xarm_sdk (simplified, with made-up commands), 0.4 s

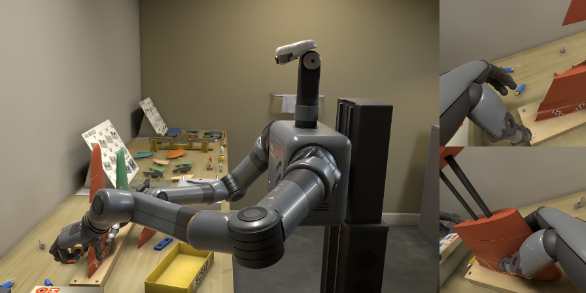R 631 -5 74, 1 91 -42, 100 1 3, 25, tips 20 28 125, 26 69 124, 6 69 123, -17 94 121. L 643 156 112, -2 -42 -91, -100 5 0, 69, tips 17 -4 124, 27 -90 125, 6 -90 124, -13 -40 67. Base. Camera 363 1148 610, -6 -98 -21, -100 6 2
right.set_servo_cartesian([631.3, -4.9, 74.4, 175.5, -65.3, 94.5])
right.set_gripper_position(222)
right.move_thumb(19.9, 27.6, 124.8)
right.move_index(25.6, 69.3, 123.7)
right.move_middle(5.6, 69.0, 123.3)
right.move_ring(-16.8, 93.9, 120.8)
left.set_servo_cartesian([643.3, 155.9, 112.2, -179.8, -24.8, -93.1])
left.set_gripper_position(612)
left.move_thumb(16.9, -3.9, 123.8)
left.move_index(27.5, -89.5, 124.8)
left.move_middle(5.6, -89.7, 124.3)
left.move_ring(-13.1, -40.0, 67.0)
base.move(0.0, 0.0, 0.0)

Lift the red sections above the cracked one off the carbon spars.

right.set_servo_cartesian([631.7, -5.7, 89.0, 174.4, -66.4, 97.2])
right.set_gripper_position(91)
right.move_thumb(23.0, 50.1, 117.9)
right.move_index(24.7, 59.1, 121.2)
right.move_middle(5.6, 58.9, 119.5)
right.move_ring(-17.2, 94.1, 120.8)
left.set_servo_cartesian([643.4, 155.9, 112.2, -179.8, -24.8, -93.1])
left.set_gripper_position(613)
left.move_thumb(17.0, -3.8, 123.8)
left.move_index(27.6, -89.7, 124.8)
left.move_middle(5.6, -89.5, 124.6)
left.move_ring(-13.1, -40.3, 67.3)
base.move(0.1, 0.0, 0.0)
